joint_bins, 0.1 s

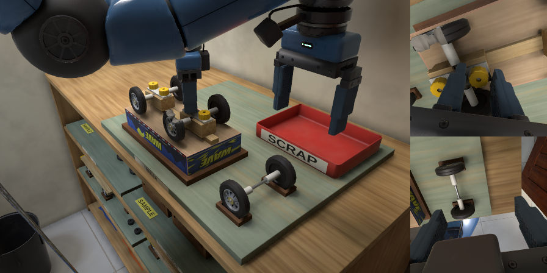R joints 15 25 84 0 -109 -17, 562 -346 1025, 0 0 -100, 4 -100 0, 94. L joints -32 28 65 0 -93 5, 523 -61 947, 0 0 -100, 46 89 0, 35. Torso joints 831. Base. Camera 190 -615 1248, 48 71 -52, 82 -57 -3

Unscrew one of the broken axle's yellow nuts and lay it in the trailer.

128 128 128 128 128 128 255 128 128 128 128 128 86 94 128 128 128 128
